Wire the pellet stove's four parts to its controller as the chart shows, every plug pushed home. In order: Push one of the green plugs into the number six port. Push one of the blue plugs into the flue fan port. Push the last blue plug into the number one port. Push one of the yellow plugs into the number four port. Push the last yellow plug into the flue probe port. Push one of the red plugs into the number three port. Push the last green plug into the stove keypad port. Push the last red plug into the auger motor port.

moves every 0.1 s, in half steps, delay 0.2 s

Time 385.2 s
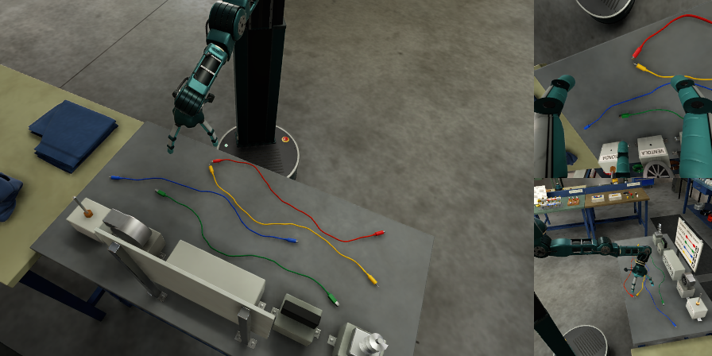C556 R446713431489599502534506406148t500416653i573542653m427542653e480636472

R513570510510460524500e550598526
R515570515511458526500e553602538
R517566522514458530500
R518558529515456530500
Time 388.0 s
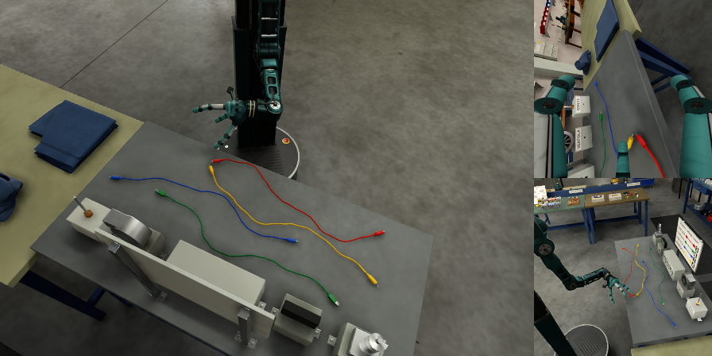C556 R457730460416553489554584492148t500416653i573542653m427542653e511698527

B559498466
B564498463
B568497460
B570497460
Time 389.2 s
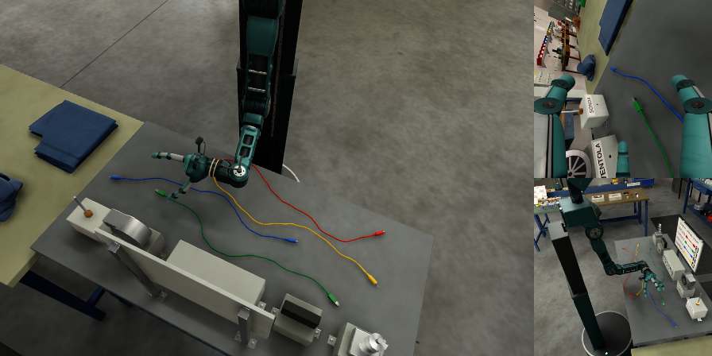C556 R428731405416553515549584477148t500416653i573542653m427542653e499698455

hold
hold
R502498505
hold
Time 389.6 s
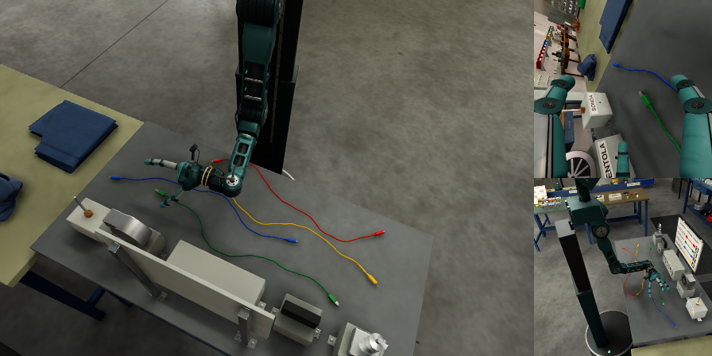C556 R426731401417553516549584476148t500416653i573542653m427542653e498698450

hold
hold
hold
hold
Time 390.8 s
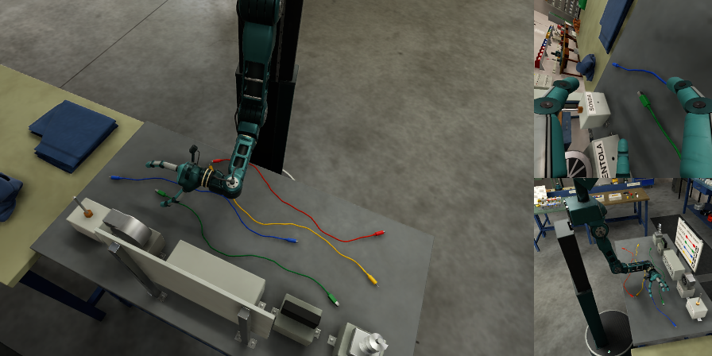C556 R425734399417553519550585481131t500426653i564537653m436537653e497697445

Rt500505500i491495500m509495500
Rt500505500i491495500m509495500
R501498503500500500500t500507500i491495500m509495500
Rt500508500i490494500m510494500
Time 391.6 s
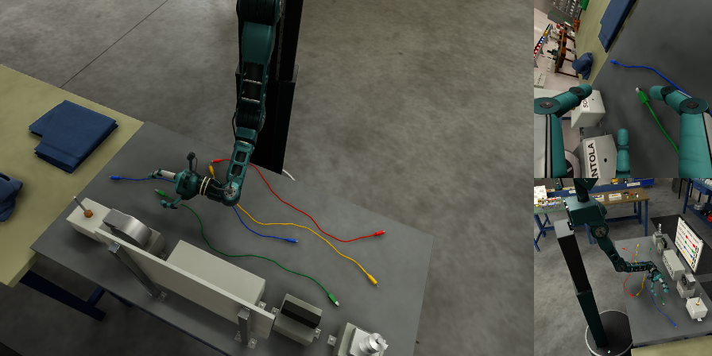C556 R424736397418553522551585486087t500443653i542525653m457525653e495696440

R500540500t500508500i489494500m511494500e499544502
R500534500t500511500i489494500m511494500e499538502
R500520500t500512500i489493500m511493500e500522500
Rt500512500i489493500m511493500
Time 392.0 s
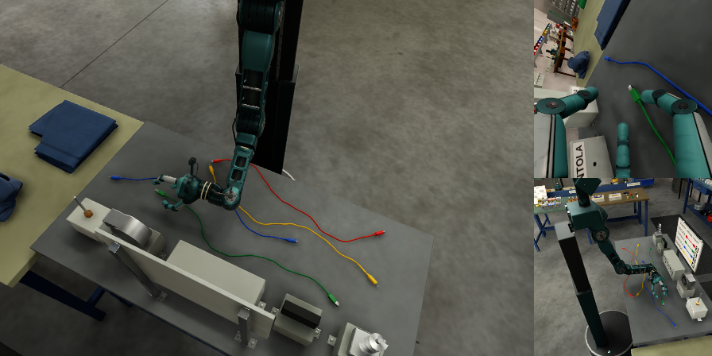C556 R425744397418553523551585486061t500453653i530518653m470518653e495704441

Rt500513499i489493499m511493499
Rt500513499i494497499m506497499
Rt500513500i495497500m505497500
Rt500512500
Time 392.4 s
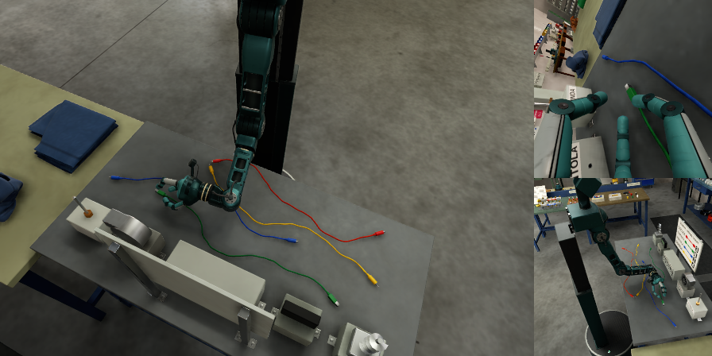C556 R424745397418553522551585486032t500469652i518511652m482511652e495704440

Rt500502499i495497498m505497498
Rt500501500i499499500m501499500
R494508504t500501500i498499499m502499499
R487516510t500509497i492495496m508495496
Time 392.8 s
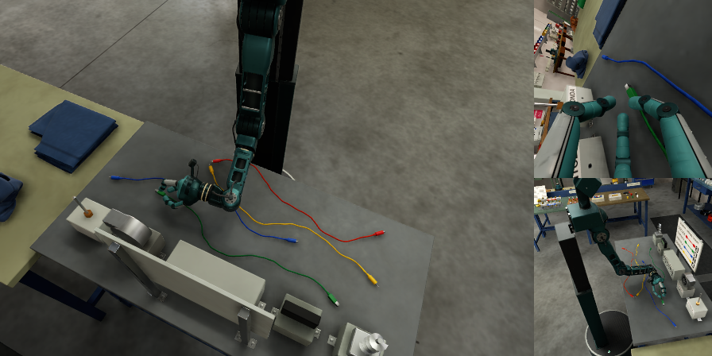C556 R424745397418553522551585486021t500477652i515508652m485508652e495704440

R486522512t500501500i501500500m499500500
R487522510501502498500t500499500i501500500m499500500
R491520505t500501500i498499499m502499499
R495518502500500500500t500502501i501501502m499501502
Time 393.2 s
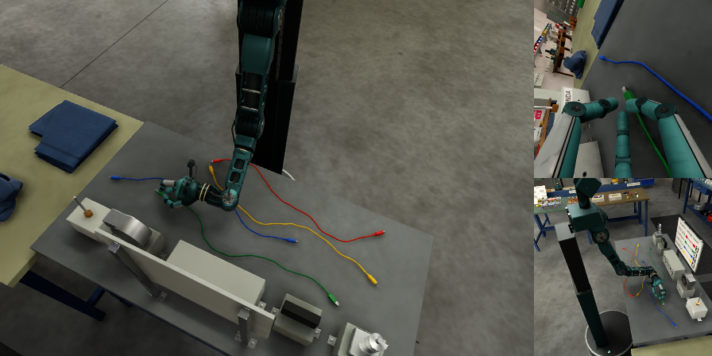C556 R422749399418553523551585486016t500481651i513507651m487507651e494704440

R499514502t500503501i498499502m502499502
R499508502t500503501
R500506500t500504500i496498500m504498500
R500506500t500505500i495497500m505497500
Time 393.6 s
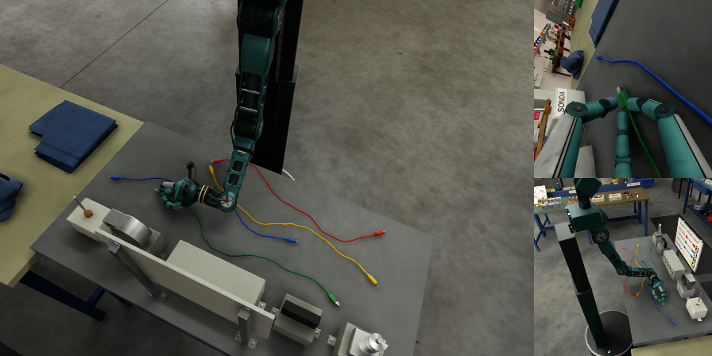C556 R421751399418553523551585486013t500483652i512507653m488507653e494704438

R500506500t500505500i495497499m501499499
R500506500t500505500i499500499
R500508500t500505500i500500499
R500508500t500505500m499500500
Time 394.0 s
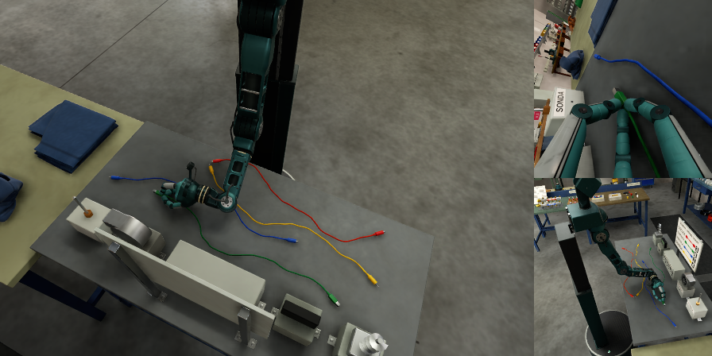C556 R421752399418553523551585486005t500489652i509505653m490506652e493703438

R500508500t500505500
Rt500502499i498499499m501499500
Rt500505497i493496497m506497497
Rt500506496i492495496m507496496
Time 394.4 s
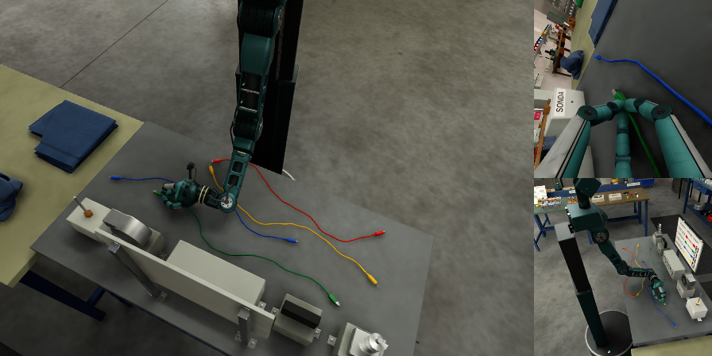C556 R421752399418552523550585486003t500493653i509505652m490506652e493703437

Rm507496497
hold
R500504500
R500500500
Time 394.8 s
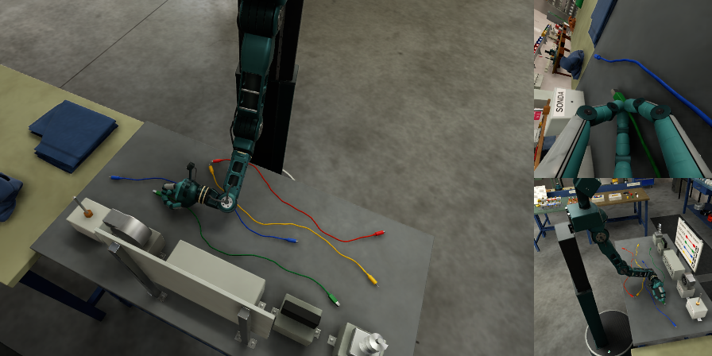C556 R421752399418553523551585486001t500493652i509505652m491505652e493703437

R500492500
R499484502
R499478502
R500476500t500505498i491495496m508496496
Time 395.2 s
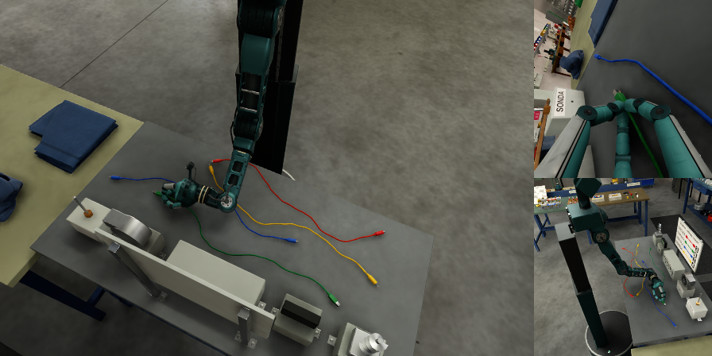C556 R421751399418553523551585486001t500494652i509505652m491505652e494704439

R500482500i491495495
hold
R500498500
Rt500505497
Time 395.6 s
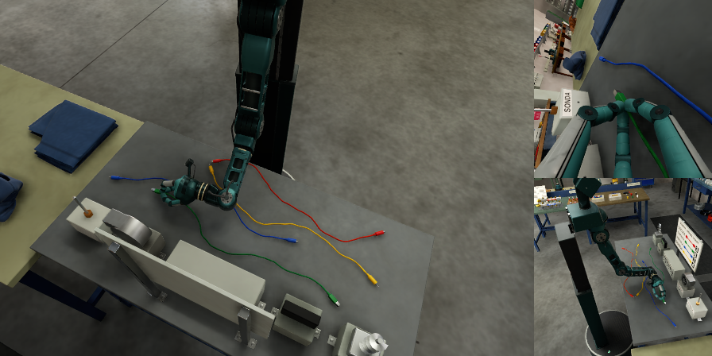C556 R421747399418553523551585486001t500495652i509505653m491505652e494704441

hold
R503492497504498502500
R507484494508494501500
R511484489512490503500
R514490488516486504500
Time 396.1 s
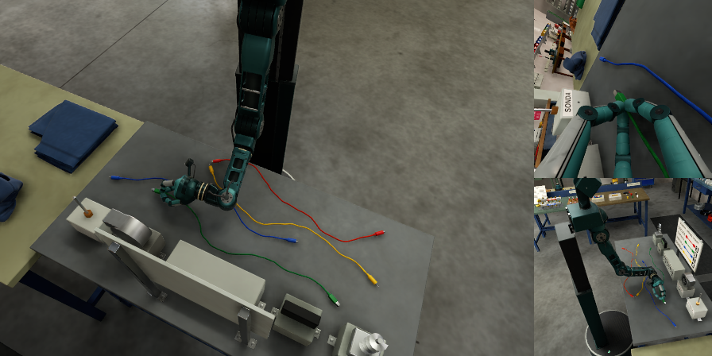C556 R422746399418552523551585488001t500495652i509505652m491505652e495705441

R517492485519484506500
R519492482524480506500
R523492477527478507500
R525492476529476508500
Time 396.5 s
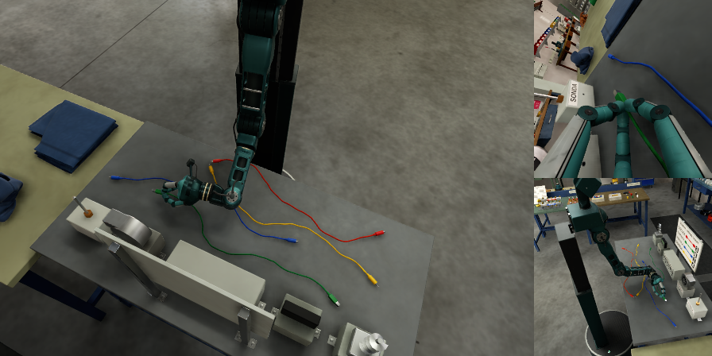C556 R425744396414547521549587503001t500495652i509505652m491505652e497705443

R525492476529476508500
R525492476529476508500
R526492474529476508500
R526494474529476508500
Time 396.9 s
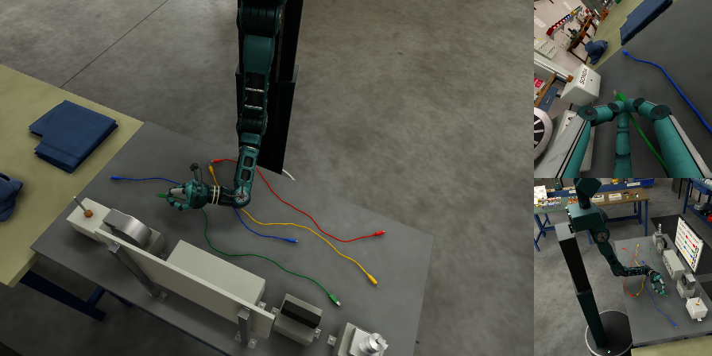C556 R429742391409539515541587528001t500495652i509505652m491505652e499706446

R525494476529476508500
R526494474528476510500
R526494474530476511500
R526496474530476511500
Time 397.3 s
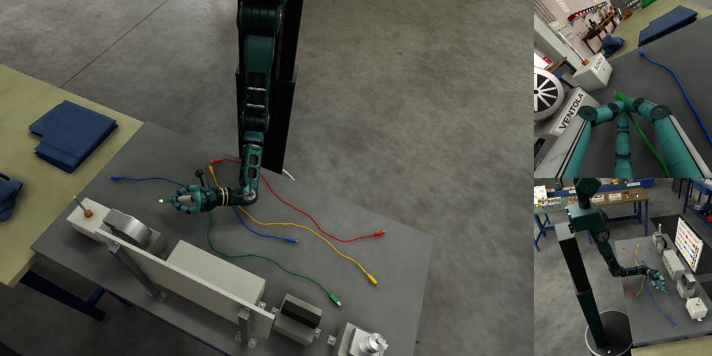C556 R435740385405531506529580552001t500495652i509505652m491505652e500707450

R526498474528478510500
R526498474528478510500
R527496472530476511500
R527496472530476511500
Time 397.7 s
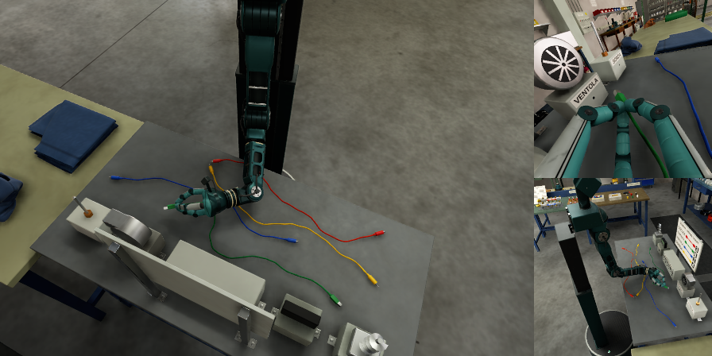C556 R440739380403523497514569571001t500495652i509505652m491505652e501707453

R527498472528476510500
R527498472528476510500
R527500472528476512500
R527500472529476512500
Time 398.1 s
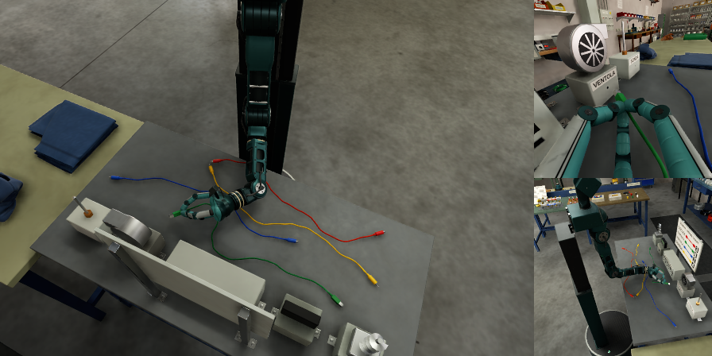C556 R446739374403518485496553585000t500495652i509505652m491505652e502708457

R529502473529476512500
R529502473528476512500
R528506475528476512500
R526508474528476512500
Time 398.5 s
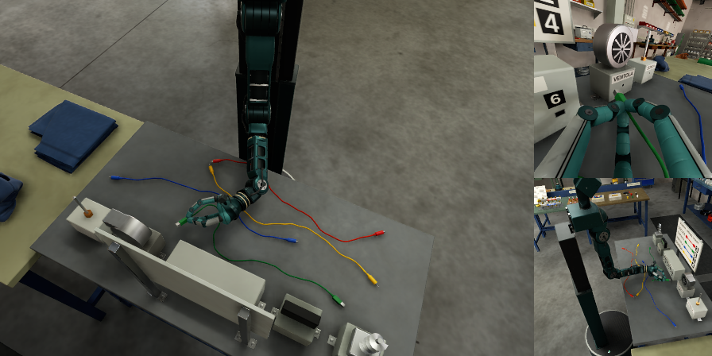C556 R451739367405514472477533592000t500495652i509505652m491505652e502708460

R526510474527476514500
R524512473525476513500
R521516476524478510500
R518518479520482509500
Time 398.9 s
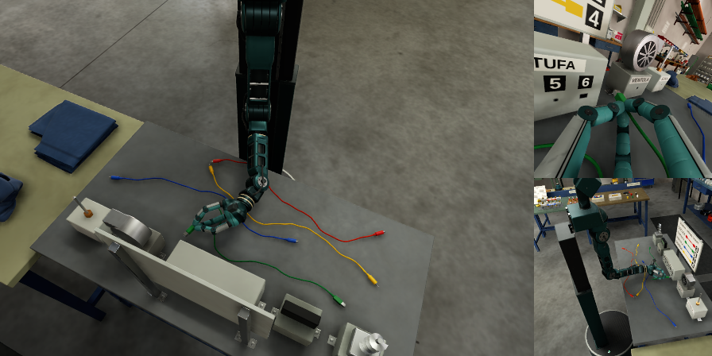C556 R457740362410512459460512591000t500495652i509505652m491505652e502708462

R515516485517486507500
R513516486513488505500
R509514489511490505500
R506512492509492504500
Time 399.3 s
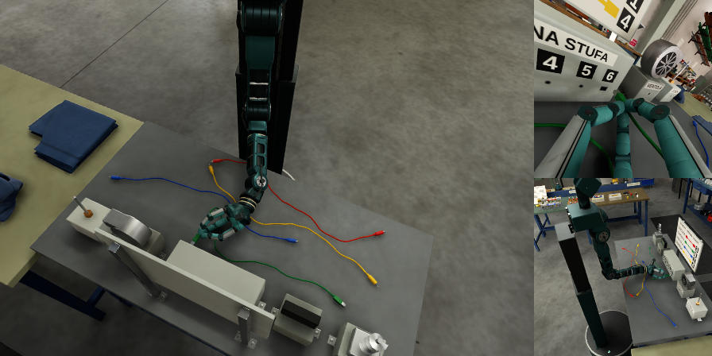C556 R461744358414512450449497586000t500495652i509505652m491505652e502708462

R502506494
R502502496
hold
hold
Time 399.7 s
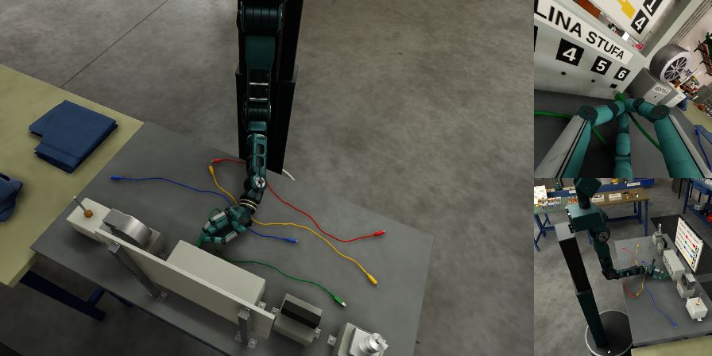C556 R462745356417513447445492583000t500495652i509505652m491505652e502708461

R500498496
R499496493500500500500
R499494491500498500500
R499494491
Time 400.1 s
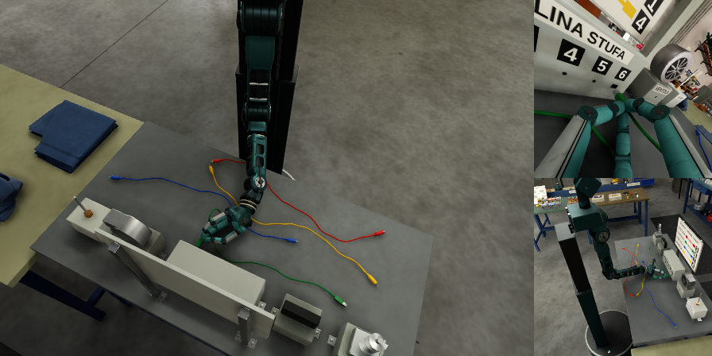C556 R462745355417514446445492583000t500495652i509505652m491505652e502708461

R499496493
R498498495
R499500497
R499500497
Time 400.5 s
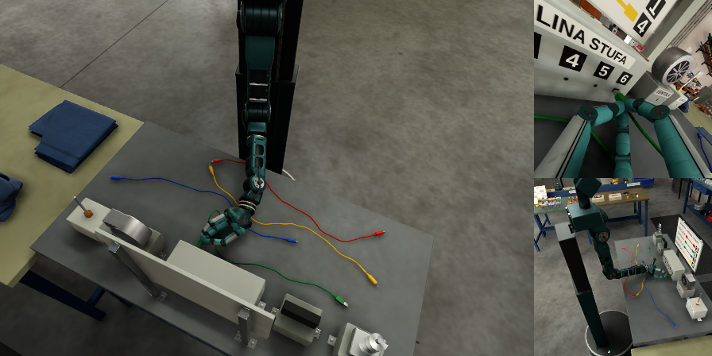C556 R462745354417514446445492583000t500495652i509505652m491505652e502708460

R497502497
R496504494
R496506494
R496508494t500504498i492496496m507496496
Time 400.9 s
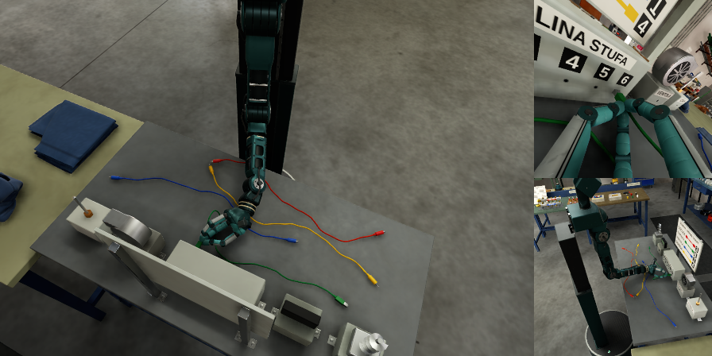C556 R461745353417513446444492583000t500495652i509505652m491505652e501708459

R494506493
R495504491
R494504489
R495504487
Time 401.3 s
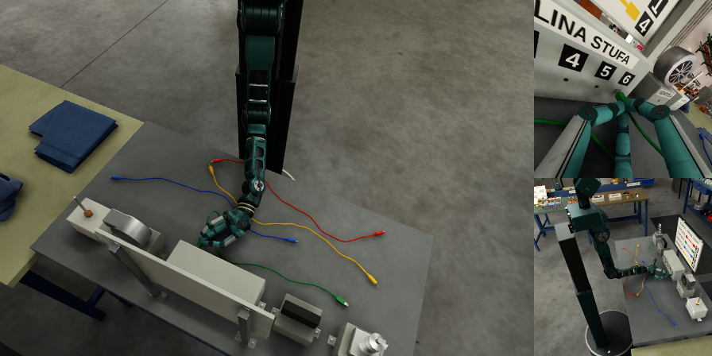C556 R461746352417513446445492583001t500495652i509505653m491505652e501708457

hold
hold
R498502490
hold
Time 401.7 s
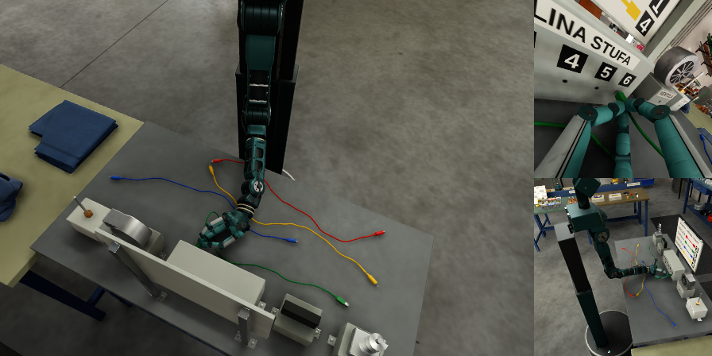C556 R460746352417513446445491583001t500495652i509505653m491505652e501708456

hold
hold
R499504491
R501504492
R499504487
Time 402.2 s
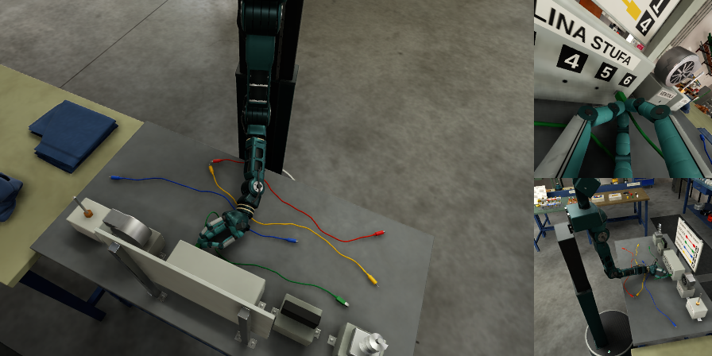C556 R460746352417513446445491583001t500495652i509505653m491505652e501708456

R496504479
R492504473
R492504473
R492504477
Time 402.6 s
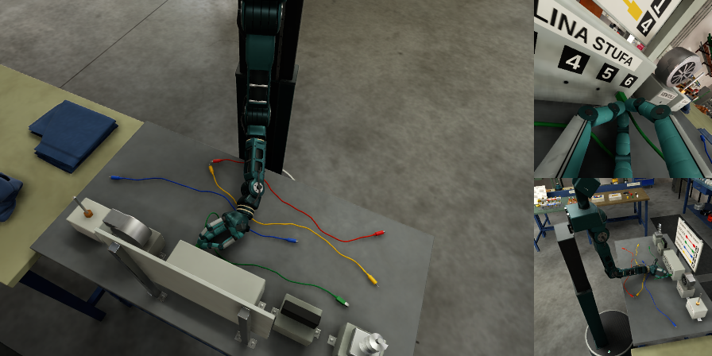C556 R460746350417513446445491583001t500495651i510506653m491505652e501708454

hold
hold
R498500490
R502498501t500499500i493496497m505497498
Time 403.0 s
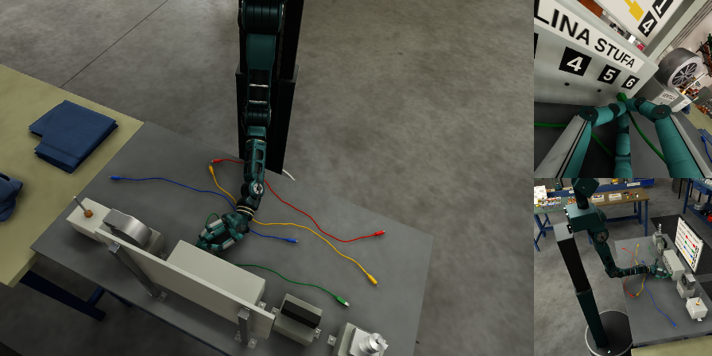C556 R460746350417514446445491583001t500497651i510506653m491505652e501708453

R506496507t500494501i498499498m501500499
R513494510t500493501i500500499m499500500
R521488511t500489502i504502500m495503500
R527482514t500495501i503501501m497501500
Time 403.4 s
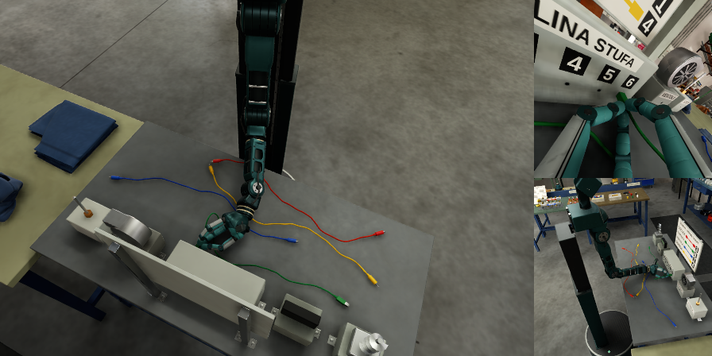C556 R461746350417514446444491583003t500492651i509505652m490506653e501708456

R522478509t500492500i506504500m493504500
R512476507t500495500i505503500
R501468518496504498500i504502500m496502500
R492460534492508492500
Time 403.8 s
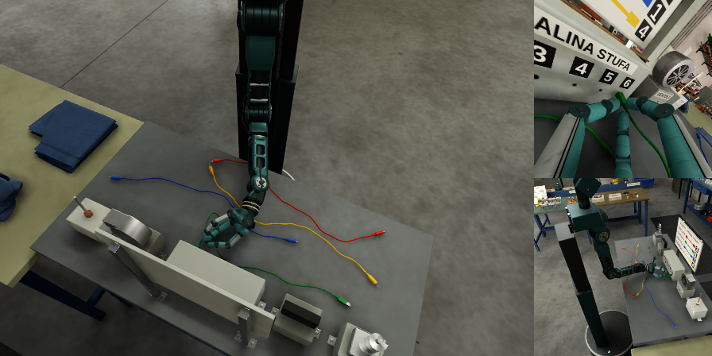C556 R465742353417514446444492583018t500483652i514508652m485509652e502708460

R473454554487512486500
R455454570483518480500
R442466569480520474500
R438480559482520471500
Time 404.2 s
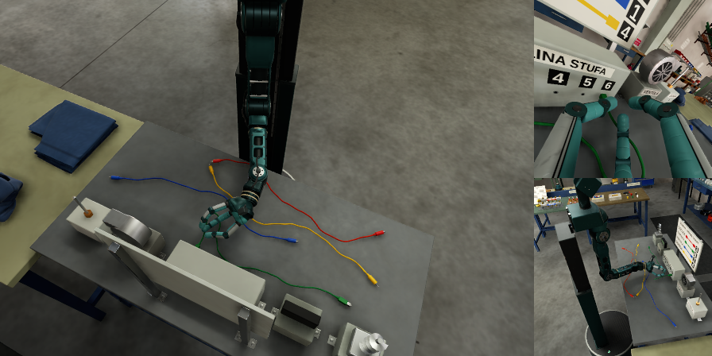C556 R460733363414517451451503587021t500481653i516509652m483510652e502708470

R430494546482518471500
R424500542482516471500
R417502543478514471500
R410498549475514472500
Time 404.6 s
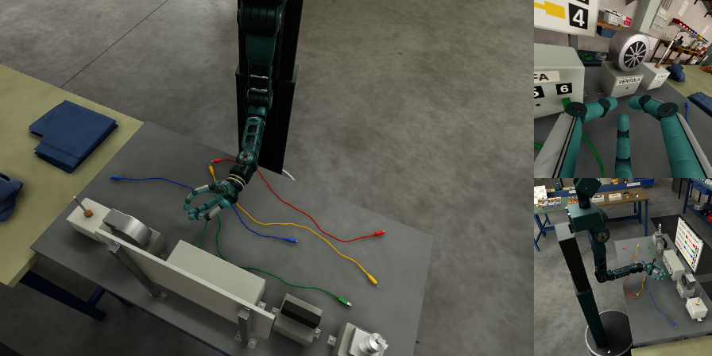C556 R446732374414530459465524591021t500481653i516509652m483510652e504708477

R408502559474512474500
R411506567472510473500
R417510567472510473500
R423512565474512474500
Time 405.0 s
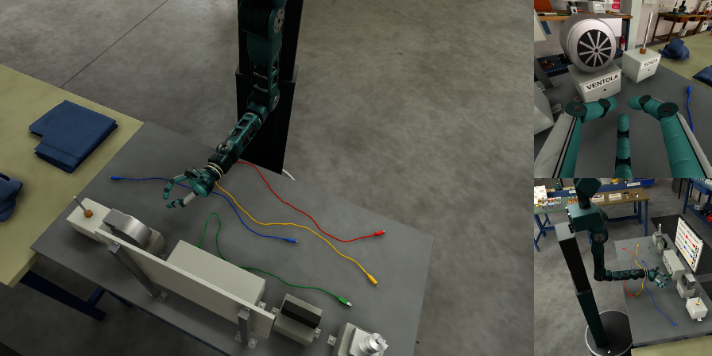C556 R428733385418540459479546586021t500481653i516509652m483510652e510707477

R429512559473514476500
R434514553473516478500
R437514545472520479500
R439512541471520481500
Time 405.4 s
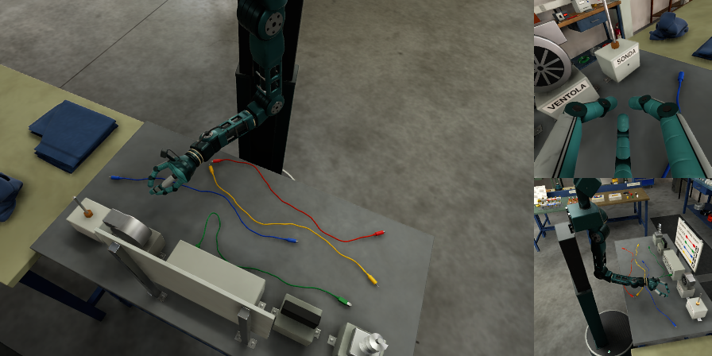C556 R414736397422546458496564577021t500481653i516509652m483510652e511708472

R443512537473520482500
R446512536472522484500
R450514535472522484500
R452514536471522481500
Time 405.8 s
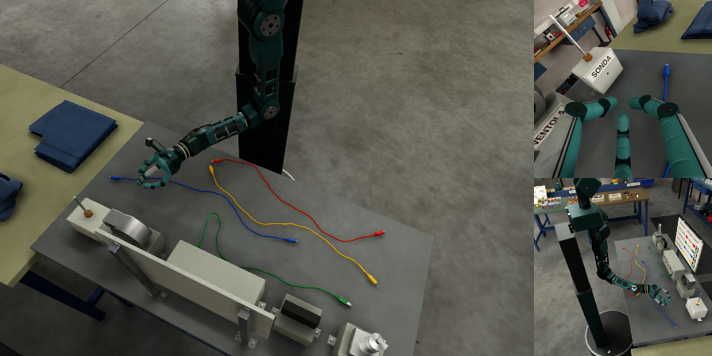C556 R402738405422548459516577561021t500481653i516509652m483510652e507708468

R455516535471522481500
R455516535473522482500
R457518534477520484500
R460514529478520484500
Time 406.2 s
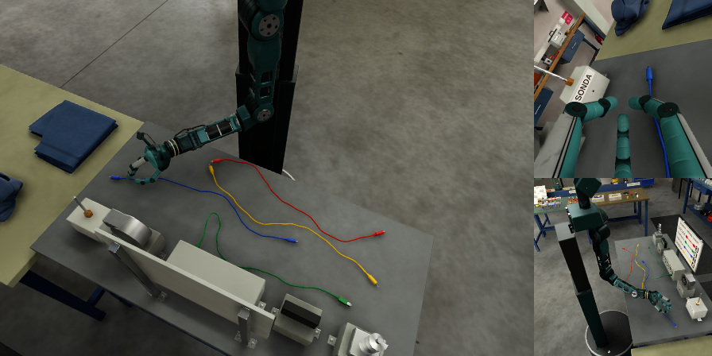C556 R392742412423550461534585541021t500481653i516509652m483510652e501708466

R466512523482518486500
R475510518486512487500
R486506512492506492500
hold
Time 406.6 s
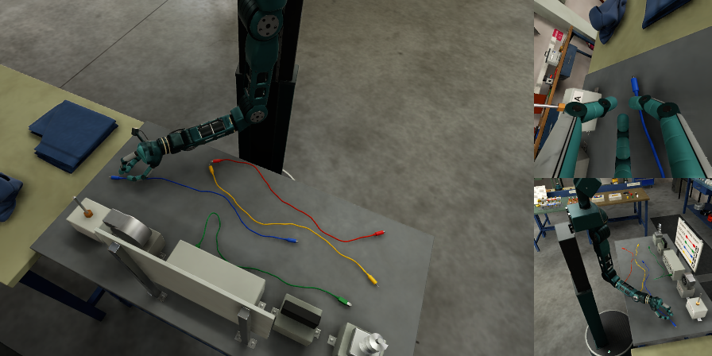C556 R385745417424553463547585525021t500481653i516509652m483510652e497708464

R499500502
hold
R498502499
R494510498
R490518493
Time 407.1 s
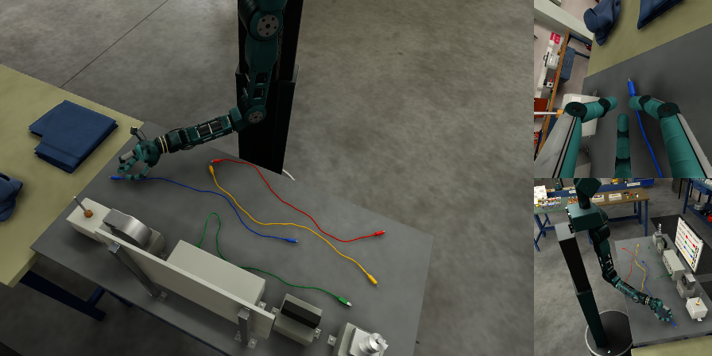C556 R384745418424553463548585523021t500481653i516509652m483510652e496708464

R489522495500502500500
R491520496
R494520498
R496516498t500503500i498499500m502499500
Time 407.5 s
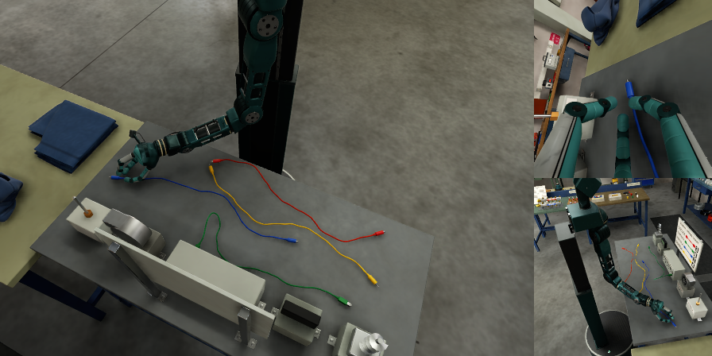C556 R382749417424553464548585523021t500481653i516509652m483510652e493708462

R498514499t500505500i496498500m504498500
R498512499t500505500i496497500
R500510500t500505500i495497500m504498500
R500510500t500505500i496498500m504498500
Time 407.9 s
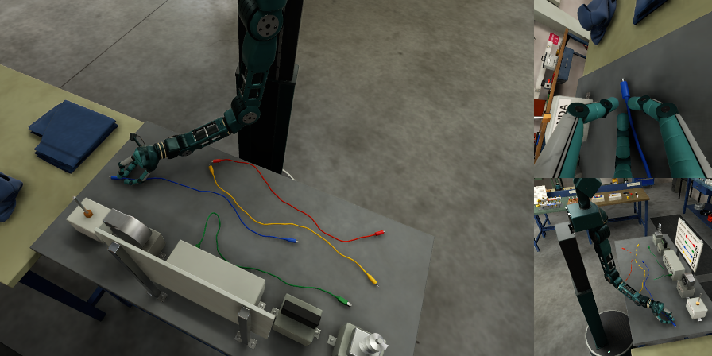C556 R382752417423553464548585523013t500485653i513508652m487508652e490708462

R500510500t500505500i496498500
R500512500t500505500i496498500m503498501
Rt500506500i496498500m503498501
R500512500t500505500i495497500m503498501
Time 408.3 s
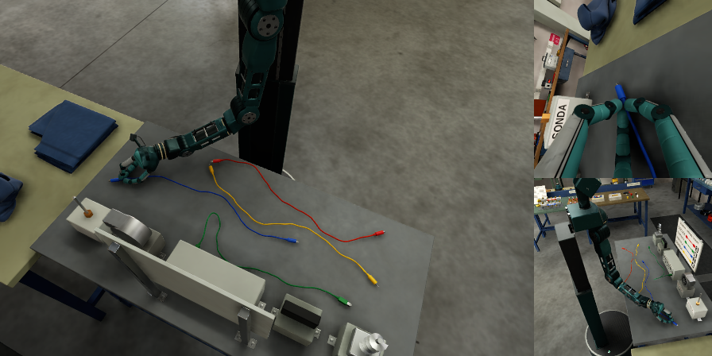C556 R382752417423552463547585523003t500491653i509505653m491505652e490707461

Rt500506500m505497500
Rt500507499i494496499m501500499
Rt500507496i492495495m507496496
R500512500t500517490i480488486m520489487
